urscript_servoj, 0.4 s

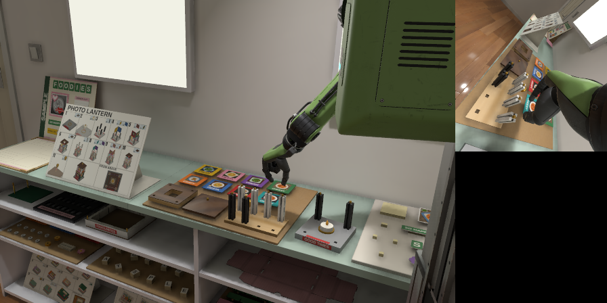R joints -53 71 96 -32 86, 243 -559 151, -14 -17 -98, 88 -46 -4, 15, tips 14 26 124, 16 68 125, 6 44 74, -10 40 66. Torso joints 864. Base. Camera 178 624 685, 17 -92 -35, -98 -19 1
servoj([-0.9317, 1.2428, 1.6791, -0.5643, 1.5073])
rq_move(214)
set_thumb([0.014, 0.026, 0.124])
set_index([0.016, 0.068, 0.125])
set_middle([0.006, 0.044, 0.074])
set_ring([-0.010, 0.040, 0.066])
set_torso([0.864])
set_base([0.000, 0.000, 0.0000])

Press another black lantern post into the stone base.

servoj([-0.9346, 1.2444, 1.6791, -0.5636, 1.5098])
set_ring([-0.010, 0.041, 0.066])
set_base([0.000, 0.000, 0.1573])
